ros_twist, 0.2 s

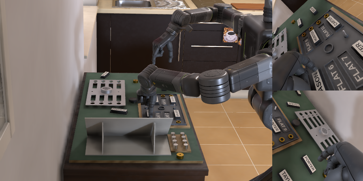R 407 -297 144, 0 0 -100, 90 43 0, 50, tips 15 2 124, 15 91 125, 6 44 74, -10 40 66, -21 39 60. L 481 64 38, 0 0 -100, -1 100 0, 40, tips 15 -11 124, 15 -87 126, 6 -45 63, -10 -43 56, -22 -42 51. Base. Camera 607 1761 804, -4 -93 -37, -100 3 3

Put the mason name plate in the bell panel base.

right_twist: {linear: {x: 0.000, y: 0.000, z: 0.000}, angular: {x: 0.00, y: 0.00, z: 0.00}}
right_gripper: {position: 0.050}
right_thumb: {thumb_x: 0.000, thumb_y: 0.000, thumb_z: 0.000}
right_index: {index_x: 0.000, index_y: 0.000, index_z: 0.000}
right_middle: {middle_x: 0.000, middle_y: 0.000, middle_z: 0.000}
right_ring: {ring_x: 0.000, ring_y: 0.000, ring_z: 0.000}
right_little: {little_x: 0.000, little_y: 0.000, little_z: 0.000}
left_twist: {linear: {x: 0.000, y: 0.000, z: 0.000}, angular: {x: 0.00, y: 0.00, z: 0.00}}
left_gripper: {position: 0.040}
left_thumb: {thumb_x: -0.002, thumb_y: 0.062, thumb_z: 0.003}
left_index: {index_x: -0.004, index_y: -0.069, index_z: 0.001}
left_middle: {middle_x: 0.000, middle_y: 0.000, middle_z: 0.000}
left_ring: {ring_x: 0.000, ring_y: 0.000, ring_z: 0.000}
left_little: {little_x: 0.000, little_y: 0.000, little_z: 0.000}
cmd_vel: {linear: {x: 0.000, y: 0.000}, angular: {z: 0.00}}
